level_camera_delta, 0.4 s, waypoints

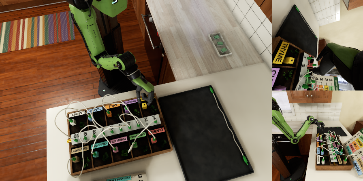R 21 809 323, -11 78 -62, 96 -6 -25, 16, tips 15 25 124, 15 69 126, 7 44 74, -10 40 66. Base. Camera 1934, -2 90 43, 100 2 0

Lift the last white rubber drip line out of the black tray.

R505496521502497498500t500500500i500500500m500500500r501500501 B500500500
